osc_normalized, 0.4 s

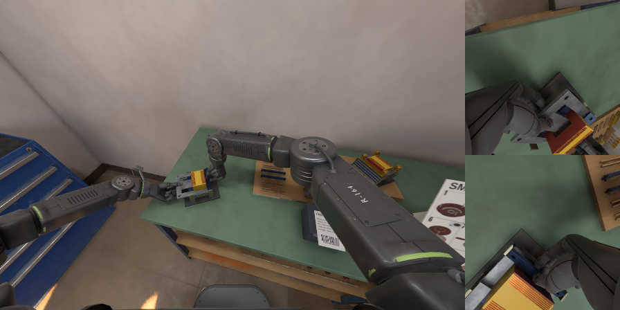R 526 103 918, -23 67 -70, 18 -68 -71, 1, tips 12 32 104, 20 45 106, 4 46 104, -8 35 47, -18 35 43. L 493 218 908, 28 -96 4, -7 2 100, 0, tips 13 -32 104, 21 -46 105, 6 -45 105, -9 -36 47, -18 -35 43. Base. Head 0 46. Camera 135 2 1463, 69 0 -72, 0 -100 0

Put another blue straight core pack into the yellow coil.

[0.000, 0.000, 0.000, 0.000, 0.000, 0.000, 1.00, 0.001, -0.005, 0.006, -0.004, -0.006, -0.004, 0.000, 0.000, 0.000, -0.006, 0.008, -0.001, -0.002, 0.006, 0.000, 0.018, -0.053, -0.005, 0.000, 0.000, 0.000, 1.00, 0.000, 0.000, 0.000, -0.004, 0.006, 0.001, 0.000, 0.000, 0.000, 0.000, 0.000, 0.000, 0.000, 0.000, 0.000, 0.000, 0.000, 0.000, 0.000, 0.000]
